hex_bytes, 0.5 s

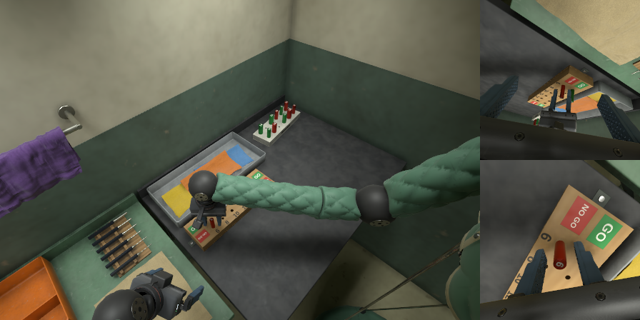R -128 787 441, 0 100 0, -100 0 2, 39. L -182 669 209, 22 82 53, -93 0 37, 110. Base. Camera 854, -3 73 68, 100 4 0

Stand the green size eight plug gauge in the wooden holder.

7FF7FD66D800800800A56800800800800800800006800800800
